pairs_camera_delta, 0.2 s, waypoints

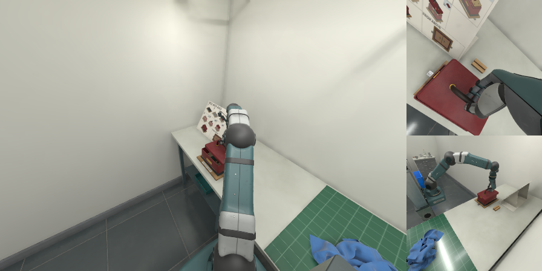R 131 52 888, -54 82 22, 71 29 64, 8, tips 15 32 124, 25 54 125, 7 56 125. Base. Head -33 35. Camera 733, 0 -82 -57

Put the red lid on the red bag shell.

position x=-15 y=+1 z=+3 rotation rx=-0.4 ry=-0.5 rz=-0.3 grip=-8 thumb thumb_x=+4 thumb_y=+17 thumb_z=-6 index index_x=-3 index_y=-11 index_z=-5 middle middle_x=-1 middle_y=-7 middle_z=-3 | base forward=+0 left=+0 turn_left=+0.0
